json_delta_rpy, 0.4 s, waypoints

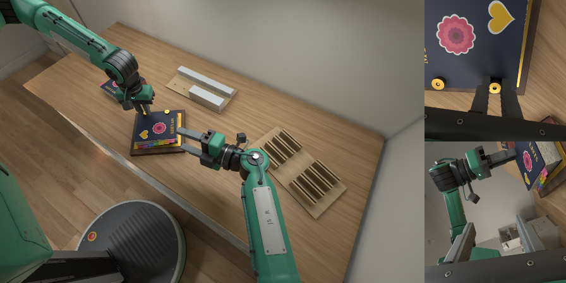R 476 -73 170, -32 94 -9, -12 -14 -98, 60. L 480 173 69, -1 -2 -100, -66 75 -1, 16. Base. Camera 344 -337 659, 33 36 -87, 70 -71 -3

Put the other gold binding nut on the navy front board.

{"right": {"position": {"x": -0.1, "y": 0.1, "z": 0.0}}, "left": {"position": {"x": 0.9, "y": 3.2, "z": 0.1}, "rotation": {"roll": 0.1, "pitch": -1.5, "yaw": -50.1}, "grip": 0.12}, "base": {"forward": 0.0, "left": 0.1, "turn_left": 0.0}}
